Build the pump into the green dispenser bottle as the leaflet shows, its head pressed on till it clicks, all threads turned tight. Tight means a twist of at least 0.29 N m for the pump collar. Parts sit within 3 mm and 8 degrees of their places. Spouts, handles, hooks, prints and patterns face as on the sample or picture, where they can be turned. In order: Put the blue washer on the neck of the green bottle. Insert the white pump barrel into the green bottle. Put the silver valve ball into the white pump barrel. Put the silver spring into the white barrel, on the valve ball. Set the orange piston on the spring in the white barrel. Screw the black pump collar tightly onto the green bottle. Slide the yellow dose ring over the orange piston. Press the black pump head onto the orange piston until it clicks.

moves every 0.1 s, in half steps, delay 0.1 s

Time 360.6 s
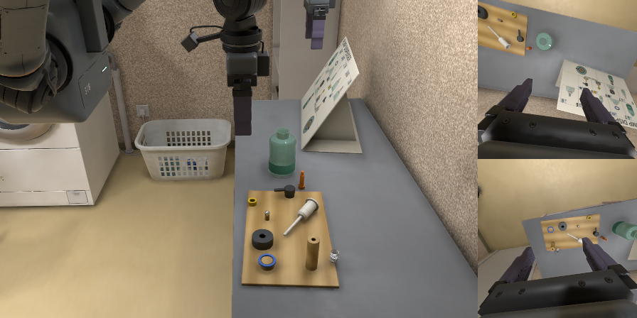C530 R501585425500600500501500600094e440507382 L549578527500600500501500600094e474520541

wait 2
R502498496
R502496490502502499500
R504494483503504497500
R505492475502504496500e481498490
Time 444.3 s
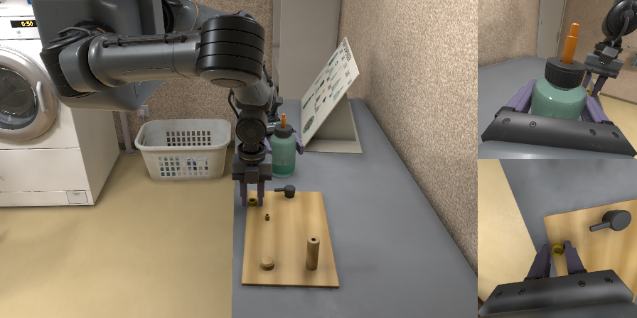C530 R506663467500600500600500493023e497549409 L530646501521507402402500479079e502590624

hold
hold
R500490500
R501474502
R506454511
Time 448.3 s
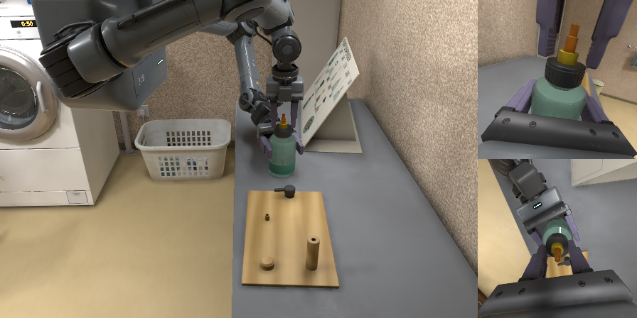C530 R529629509500600500600500493042e501532446 L530646501521507402402500479079e502590624

hold
R500482500
R500462497500502500500
R501452486500514500500
R501454473500530500500
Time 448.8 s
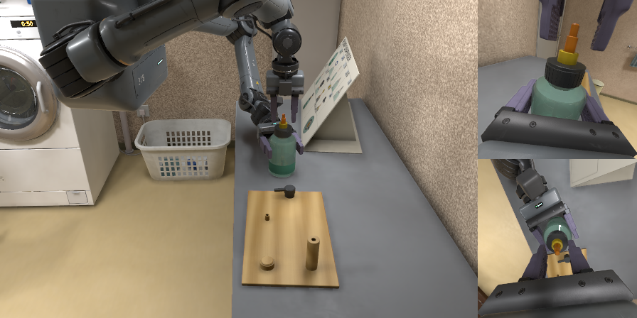C530 R529624509500600500600500491042e500529445 L530646501521507402402499479079e502590624

R502478455500544500500
R502508439498556501500
R503532438498566501500
R504546442500572500500
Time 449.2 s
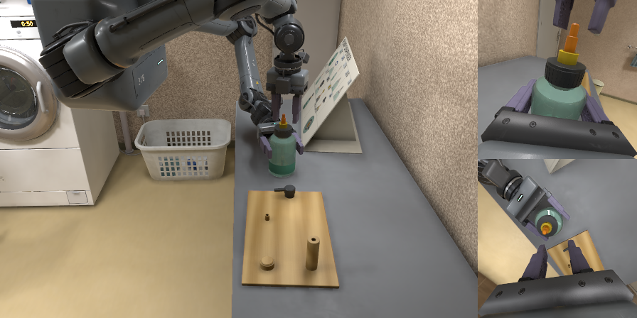C530 R529621498500600500589500455042e499528436 L530646501521507402402500479079e502590624

R502552446500574500500e503538451
R502556446500576500500e503540456
R502562449500576500500
R502566452500572500500
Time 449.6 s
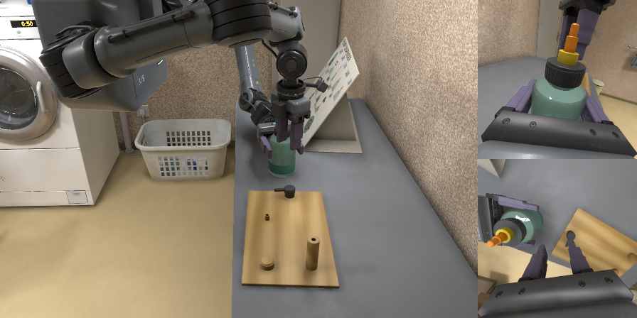C530 R530633485500600500550500413042e500537424 L530646501521507402402499479079e502591624

R503572456500560500500
R502574462500544500500
R502560475499522498500
R501542486499506498500
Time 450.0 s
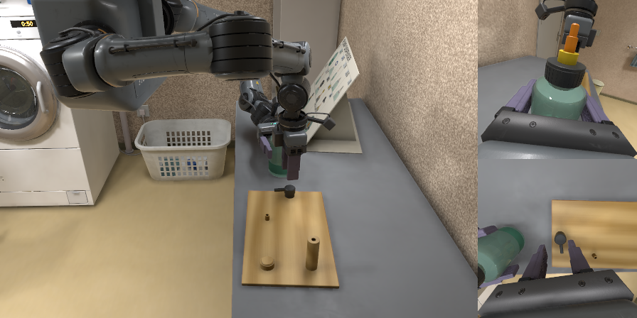C530 R530647477499600500514501401042e500550416 L530646501521507402402500479079e502591624

R499522496
hold
hold
R500510500
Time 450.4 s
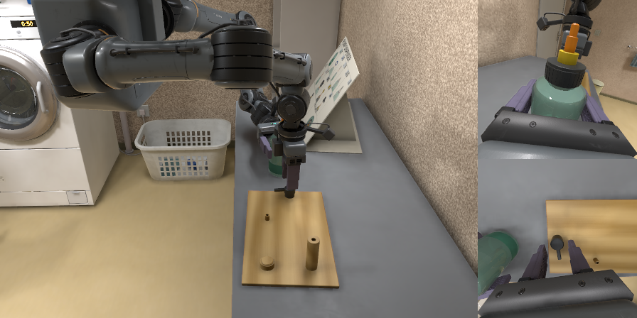C530 R530653475500600500511500401042e500553416 L530646501521507402402499479079e502591624

R500522500
R500528500
R500530500
R501526502
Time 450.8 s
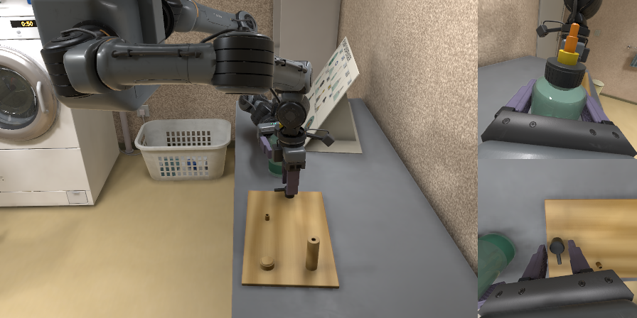C530 R531658475500600500511500401042e501556416 L530646501521507402402499479079e502591624

R500518500
R500508500
hold
hold
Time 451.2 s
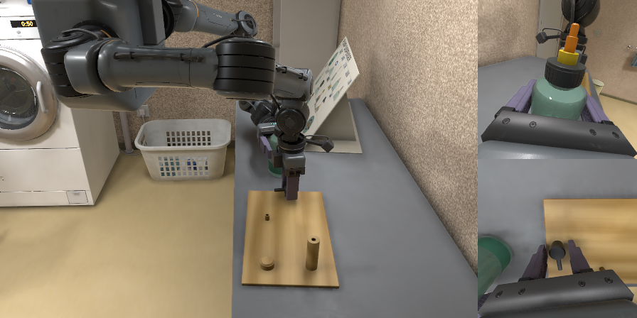C530 R530662475500600500511500401042e501558417 L530646501521507402402500479079e502591624

hold
R502500499500500500477
hold
R500500500
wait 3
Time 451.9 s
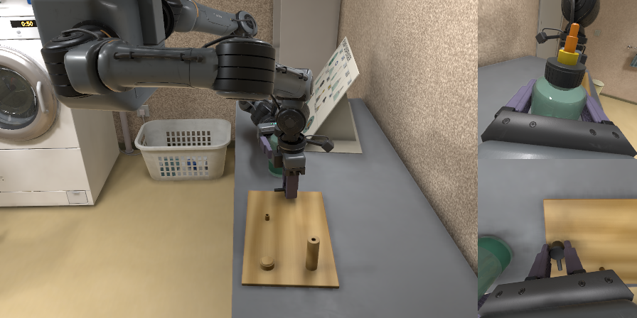C530 R531662475500600500511500401028e501558417 L530646501521507402402499479079e502591624

hold
hold
R500492500
R500476500e497480497
R500454503500492500500e496464498
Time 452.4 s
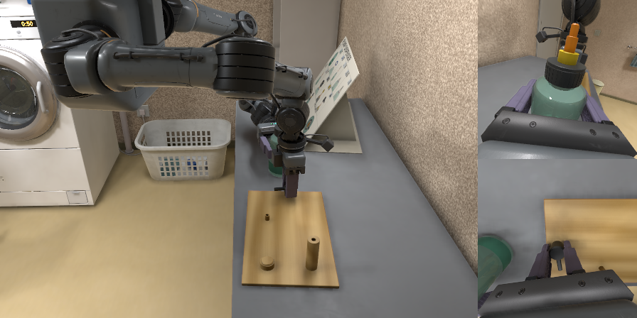C530 R530660475500600500511500401027e501558417 L530646501521507402402500479079e502591624

R501430507500478500500e494452502
R500416513500460500500e491440505
R499410521501442502500
R499412530500430503500
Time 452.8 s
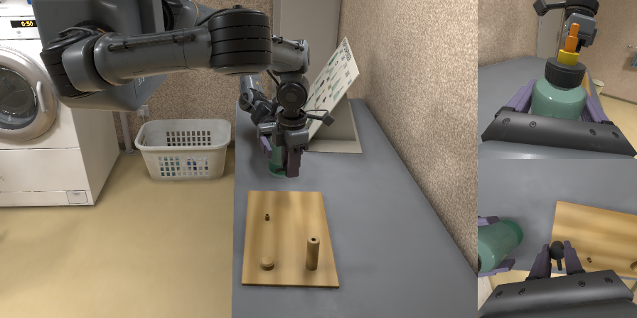C530 R531647477501600500528500404027e500547417 L530646501521507402402500479079e502591624

R498416538498424501500
R497424544500424500500
R497428549500424500500
R497434559500426500500
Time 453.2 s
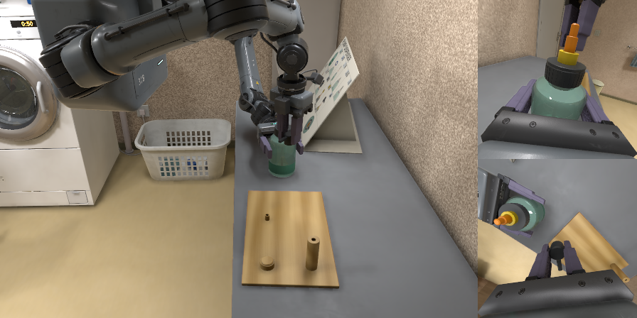C530 R530626486500600500580500440027e498534423 L530646501521507402402499479079e502591624

R498438569500430500500e490448563
R496450573500442500500
R497470575500462500500
R497496559501482502500
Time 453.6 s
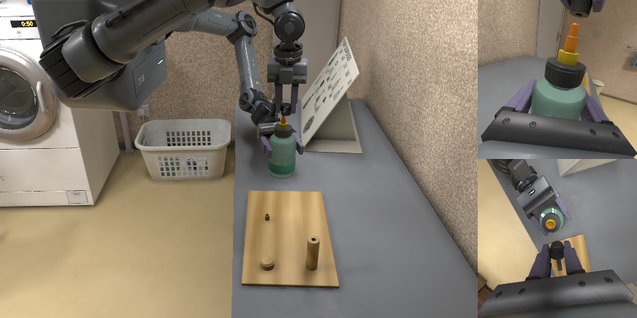C530 R529613502500600500599500484027e496523437 L530646501521507402402499479079e502591624

R498516535501494502500
R500520516
hold
R500502500
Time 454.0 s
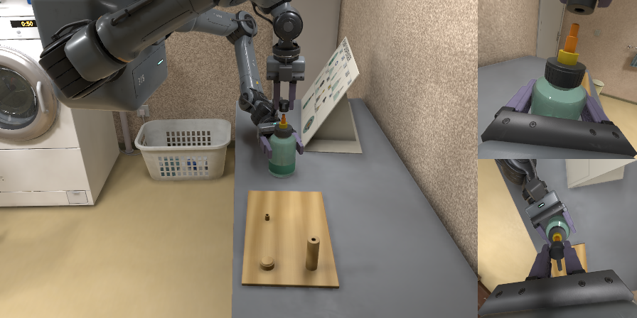C530 R529616509499600500599501489027e497524445 L530646501521507402402500479079e502590624

hold
hold
R500504500
R501510502
R500516503
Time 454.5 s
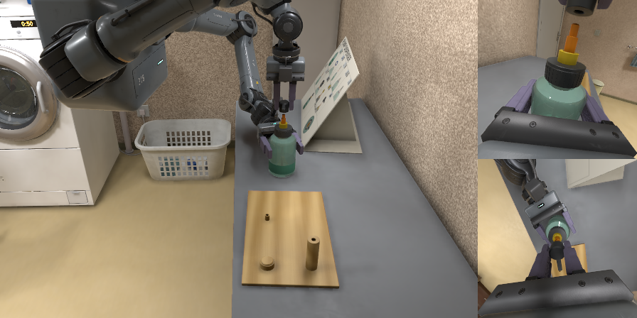C530 R529616509500600500599500489027e497525445 L530646501521507402402500479079e502590624

R500520500
R500522500
R500520500
R499524498
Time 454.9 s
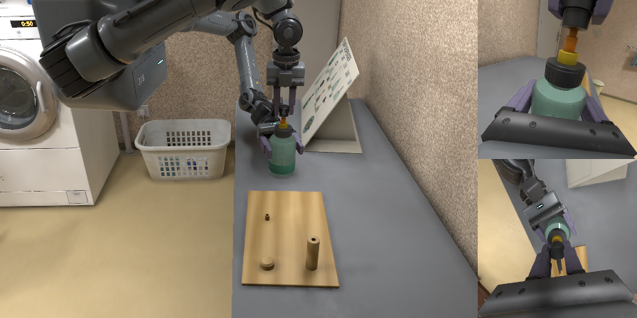C530 R529620509500600500599500489027e498526445 L530646501521507402402500479079e502590624

R497528500
R496534498
R496540498
hold
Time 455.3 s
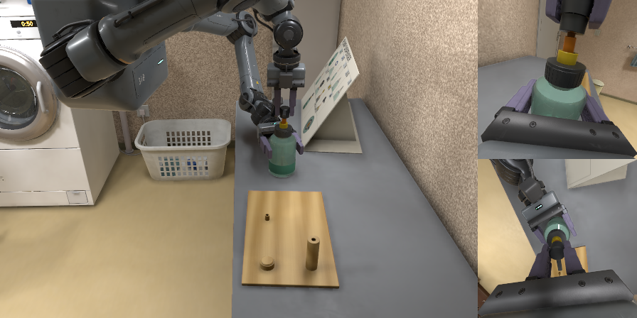C530 R530621509500600500599500489027e499527445 L530646501521507402402500479079e502590624

R497532500499498498500
hold
R496532498
R496530498500500500511
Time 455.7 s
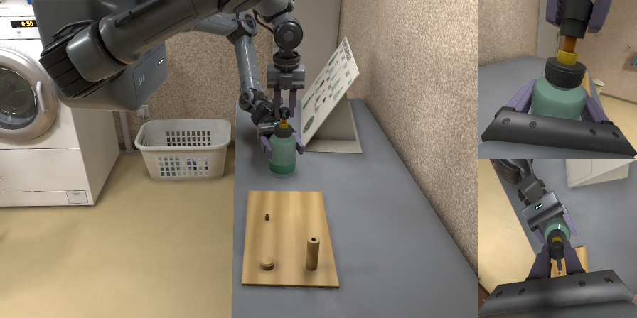C530 R529621509500600500599500489027e499528446 L530646501521507402402500479079e502590624

R496516498
R497504500
R498498501
hold
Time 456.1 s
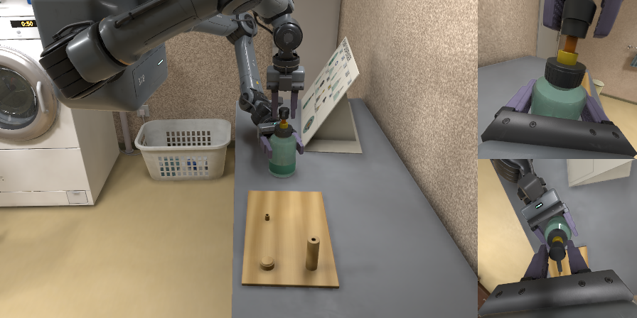C530 R529622509499600500599501489038e499528446 L530646501521507402402500479079e502591624

hold
hold
L500500500500500500515
hold
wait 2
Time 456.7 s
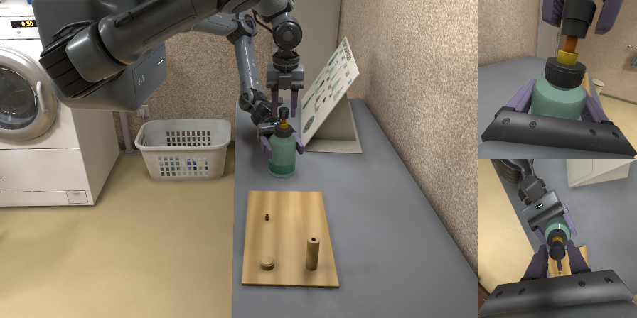C530 R529621509500600500599500489038e499527445 L530646501521507402402499479079e502590624

hold
hold
R500498500 L500500503
R500484500 L496500517
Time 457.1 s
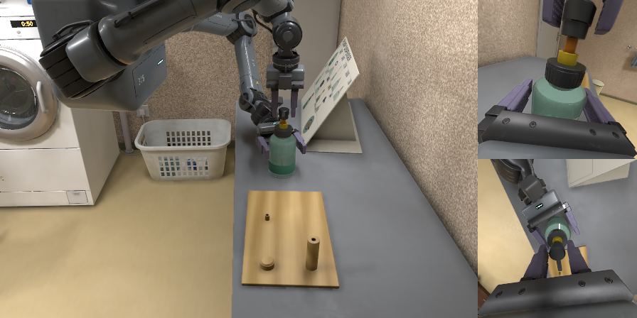C530 R529621509500600500599500489038e499527445 L530646501521507402402499479094e502590624

R500466500 L491498533
R500446500 L486498553
R500432500 L485496567
R500426500e470452501 L485496572
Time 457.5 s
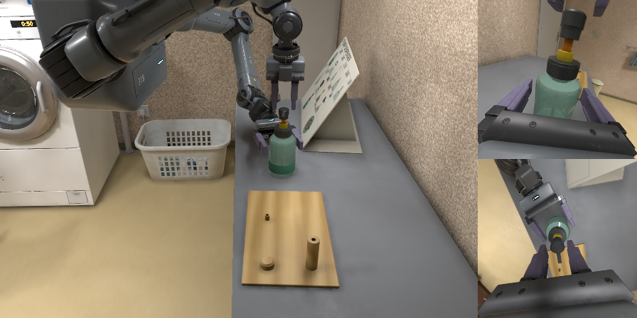C530 R529614509500600500599500489038e497524445 L529645508521507402402499479094e498588629

R500428500e462444508 L484496568
R500444500e469456507 L485496554e456484534
R500462500500500500500 L491496539
R500480500 L495500519
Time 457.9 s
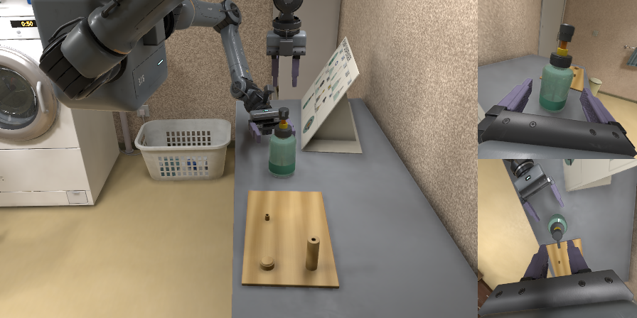C530 R529599509500600500599500489038e490513446 L525644523521507402402500479094e488583639

hold
hold
hold
hold
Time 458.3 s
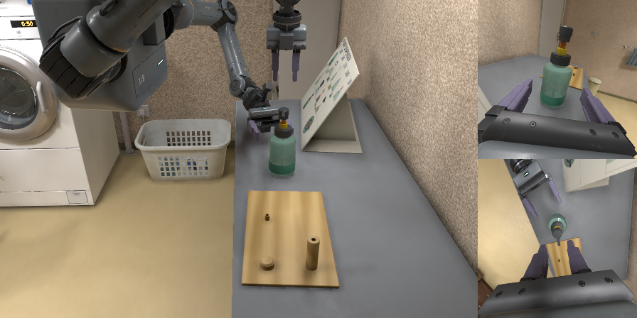C530 R529596509500600500599500489038e489512446 L525644525521507402402499479094e486582640

hold
hold
hold
hold
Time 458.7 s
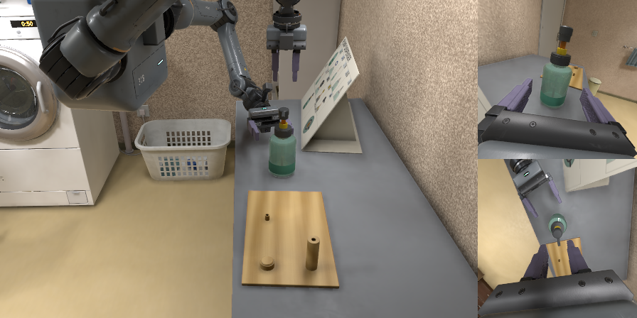C530 R529596509500600500599500489038e489512446 L525644525521507402402499479094e486582640

hold
hold
hold
hold
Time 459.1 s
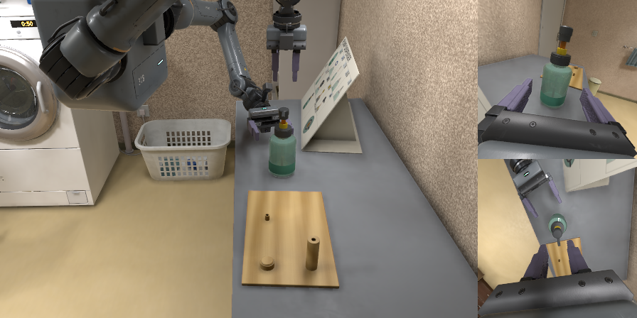C530 R529596509500600500599500489038e489512446 L525644525521507402402499479094e486582640

done
